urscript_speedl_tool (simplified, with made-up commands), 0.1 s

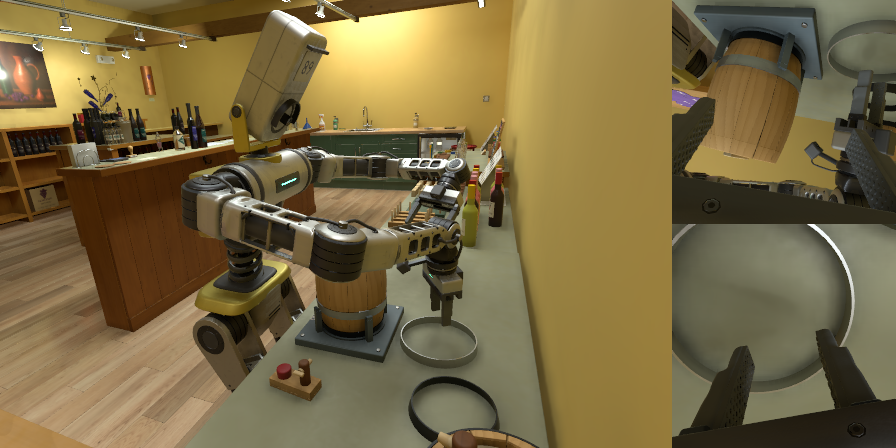R 221 482 774, 4 99 10, -16 -9 98, 48. L 233 340 999, -57 61 -55, 72 6 -69, 100. Base. Camera 554, -2 31 95, 100 5 0

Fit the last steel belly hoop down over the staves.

right: speedl(in_tool([0.150, -0.149, -0.018, 0.05, 0.01, -1.83]), a=5)
right: rq_move(50)
left: speedl(in_tool([0.031, 0.177, 0.232, -0.23, 1.10, -0.45]), a=5)
left: rq_move(23)
set_base([0.000, 0.000, 0.00])
